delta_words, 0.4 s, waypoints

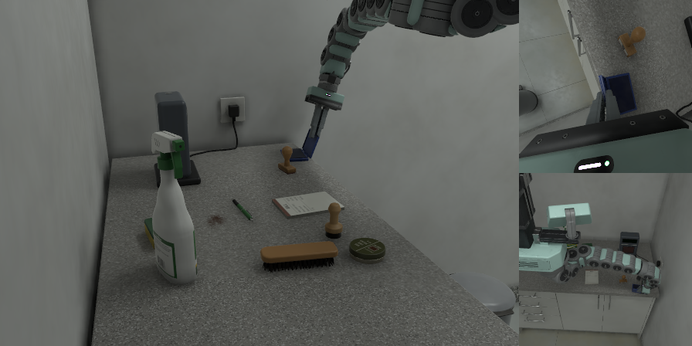R 170 400 1433, -27 92 -30, -94 -32 -12, 6. Base. Camera 471, -1 34 94, 100 1 0

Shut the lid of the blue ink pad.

R left 19 up 5 near 2 tipaway 2 tipright 15 close 5 B500500500
